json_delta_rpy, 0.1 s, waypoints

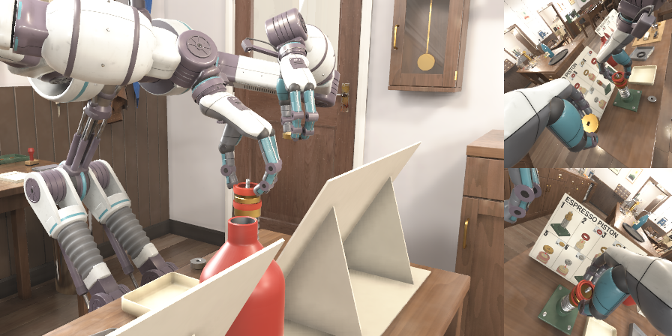R 679 -249 194, -1 0 -100, 100 2 -1, 45, tips 21 25 153, 34 91 155, 9 91 155. L 659 -33 267, 0 0 -100, -77 64 0, 42, tips 22 -24 153, 30 -86 155, 7 -86 154. Base. Camera 1177 -997 408, -53 82 -20, 84 55 1

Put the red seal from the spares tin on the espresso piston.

{"right": {"position": {"x": 0.0, "y": 0.0, "z": -6.0}, "rotation": {"roll": 0.4, "pitch": 0.1, "yaw": -0.3}, "grip": 0.26, "thumb": {"thumb_x": 0.8, "thumb_y": 13.1, "thumb_z": -2.5}, "index": {"index_x": -0.8, "index_y": -6.1, "index_z": -1.0}, "middle": {"middle_x": 0.0, "middle_y": -6.7, "middle_z": -1.5}}, "left": {"position": {"x": 0.6, "y": -0.6, "z": 0.0}, "rotation": {"roll": -0.3, "pitch": 0.1, "yaw": 0.2}, "grip": 0.23, "thumb": {"thumb_x": 1.5, "thumb_y": -14.9, "thumb_z": -2.7}, "index": {"index_x": -0.1, "index_y": 10.2, "index_z": -2.1}, "middle": {"middle_x": 0.5, "middle_y": 4.4, "middle_z": -1.4}}, "base": {"forward": -0.5, "left": -0.1, "turn_left": 0.0}}
